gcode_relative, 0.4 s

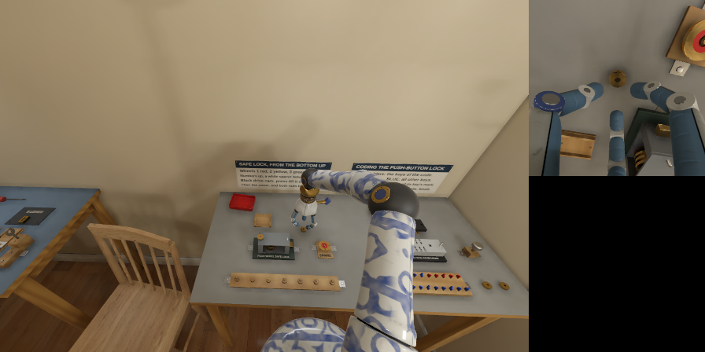R 613 7 58, 0 0 -100, -96 28 0, 36, tips 0 -26 147, 22 13 147, -22 12 147. Base. Camera 25 154 805, 77 3 -64, 4 -100 0

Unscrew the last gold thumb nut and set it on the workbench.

G91 G1 X-0.7 Y1.0 Z31.2 A-0.3 B0.7 C-41.8 S36.7
